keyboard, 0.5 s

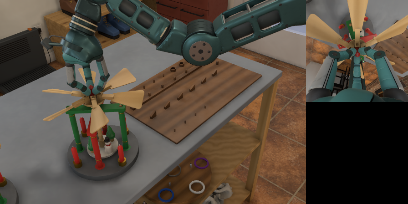R -182 454 672, 0 100 2, 71 -2 71, 7, tips 0 -11 152, 11 7 152, -10 6 152. Base. Camera 690, -3 60 80, 100 5 0

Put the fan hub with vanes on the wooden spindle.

> z20 thumb 0 -36 14 index 40 22 24 middle -39 21 23
